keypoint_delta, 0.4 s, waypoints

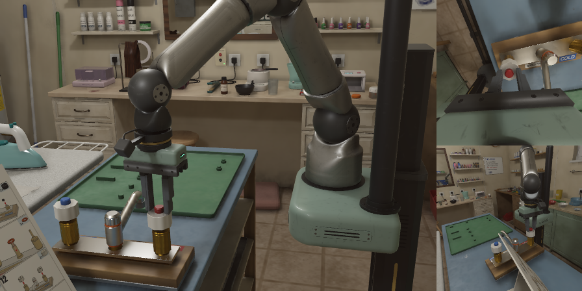R -125 387 804, 0 100 0, -93 0 36, 29. Base. Camera 538, -1 32 95, 100 3 0

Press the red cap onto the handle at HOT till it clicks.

R501463501538499486463499515 B500500500
